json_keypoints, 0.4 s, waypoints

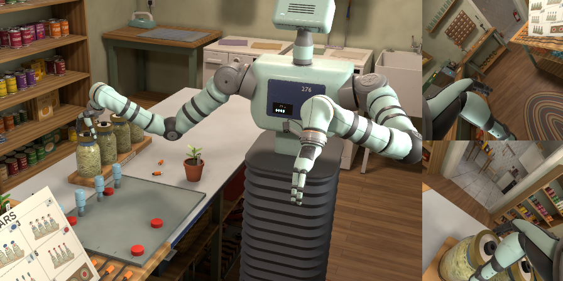R 167 -758 189, -1 0 -100, -33 -94 1, 81, tips 12 -11 103, 18 89 104, 3 89 105. L 555 109 322, 0 0 -100, -100 0 0, 81, tips 13 10 103, 18 -89 104, 3 -90 105. Base. Camera 1640 263 901, -87 -31 -39, -34 94 2
{"right": {"points": [168.5, -758.0, 308.6, 183.6, -710.8, 188.3, 150.2, -805.7, 188.9], "thumb": [12.4, -10.8, 103.1], "index": [18.0, 88.7, 104.4], "middle": [3.2, 89.2, 105.2]}, "left": {"points": [554.8, 108.6, 442.0, 504.3, 108.8, 322.1, 604.9, 108.9, 321.9], "thumb": [12.7, 10.3, 103.3], "index": [17.8, -89.0, 104.3], "middle": [3.5, -89.5, 105.2]}, "base": [0.0, 0.0, 0.000]}

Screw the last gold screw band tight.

{"right": {"points": [166.4, -757.5, 308.7, 141.9, -713.0, 188.9, 189.4, -801.7, 188.5], "thumb": [12.5, -11.1, 103.1], "index": [18.0, 88.8, 104.5], "middle": [3.3, 89.6, 105.2]}, "left": {"points": [554.3, 108.7, 441.9, 504.1, 109.0, 321.8, 604.7, 109.0, 322.0]}, "base": [0.2, 0.0, 0.000]}
